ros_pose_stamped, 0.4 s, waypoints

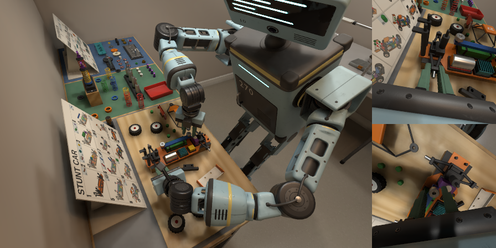R 417 -23 103, 0 0 -100, -67 74 0, 33. L 590 62 60, 0 -85 -53, -100 1 0, 16. Base. Camera 709 437 742, -35 -59 -73, -88 47 4
right_pose: {position: {x: 0.4169, y: -0.0232, z: 0.1033}, orientation: {x: -0.361, y: 0.933, z: -0.001, w: 0.000}}
right_gripper: {position: 0.0325}
left_pose: {position: {x: 0.5899, y: 0.0615, z: 0.0599}, orientation: {x: 0.616, y: -0.620, z: 0.343, w: 0.344}}
left_gripper: {position: 0.0157}
base: {forward: 0.0000, left: 0.0000, turn_left: 0.000}

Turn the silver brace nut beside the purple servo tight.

right_pose: {position: {x: 0.4169, y: -0.0231, z: 0.0999}, orientation: {x: -0.611, y: 0.791, z: -0.001, w: 0.001}}
left_pose: {position: {x: 0.5893, y: 0.0611, z: 0.0603}, orientation: {x: 0.616, y: -0.621, z: 0.344, w: 0.340}}
left_gripper: {position: 0.0002}
base: {forward: 0.0001, left: 0.0002, turn_left: 0.000}
